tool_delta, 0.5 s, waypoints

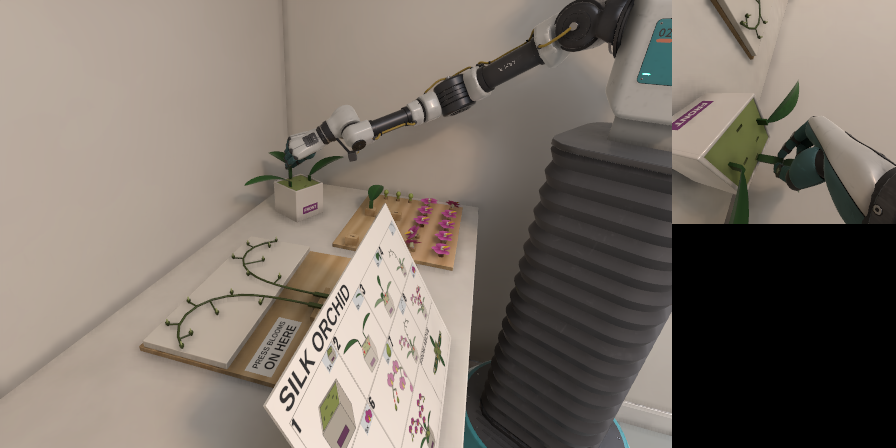R -135 385 1129, -52 71 48, -71 -4 -70, 1, tips 14 35 124, 16 57 125, 7 45 63, -10 43 56, -22 42 51. Base. Camera 1333, 1 46 89, 100 -2 0

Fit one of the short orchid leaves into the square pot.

R506500505t503513496i502488496m500500500r500500500l500500500 B500501500
